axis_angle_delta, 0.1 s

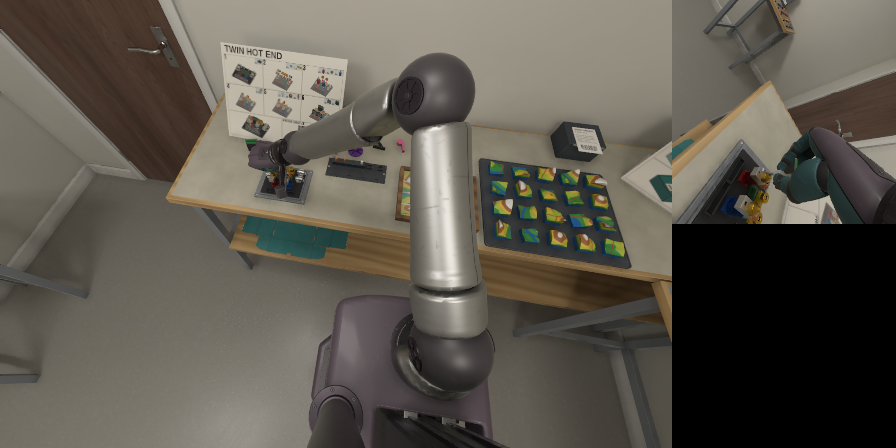R 511 440 122, 41 6 -91, 1 100 7, 0, tips 15 38 124, 16 56 125, 6 45 63, -10 42 56, -22 42 51. Base. Camera 5 166 790, 46 6 -88, 14 -99 0

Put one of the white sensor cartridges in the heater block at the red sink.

position: -0.1 0.2 -1.3; rotation: 0.77 -0.64 0.09 0.1; thumb: 0.2 1.1 -0.4; index: 0.2 -1.0 -0.4; middle: 0.0 0.0 0.0; ring: -0.1 0.0 0.1; little: 0.1 0.0 0.0
base: 0.0 0.0 0.0
